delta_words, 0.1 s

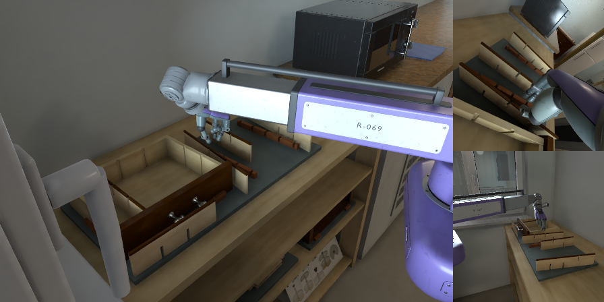R -56 517 909, 0 100 1, 76 0 65, 15, tips 15 33 122, 23 62 123, 6 63 123, -9 32 78, -19 33 70. Base. Camera 646, -2 53 85, 100 3 0

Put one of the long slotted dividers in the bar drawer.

R down 17 cw 1 open 1t500500500i500500500m500499500r500500500l501499501 B500500500
